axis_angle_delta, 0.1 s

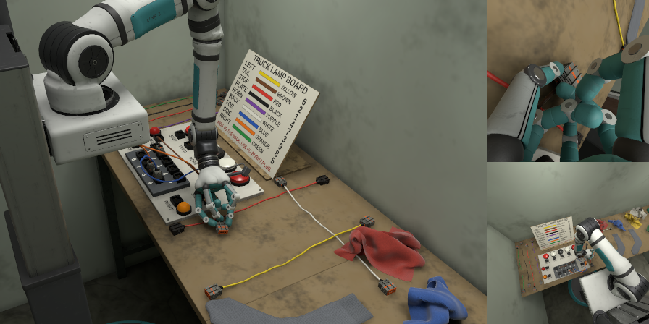R 344 -71 26, -17 -73 -67, -97 1 23, 15, tips 0 -22 152, 25 -8 108, -4 -5 133, -6 16 144, 20 7 93. Base. Camera -124 -1027 894, 41 73 -54, 87 -49 1

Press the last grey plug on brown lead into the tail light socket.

position: 0.1 0.3 3.0; rotation: 0.35 -0.16 0.92 1.1; gripper: 0.0; thumb: 0.0 2.0 -0.9; index: 0.0 0.0 0.1; middle: 0.0 0.0 0.0; ring: 0.5 -1.9 -1.1; little: -0.1 0.0 0.1
base: 0.0 0.0 0.0
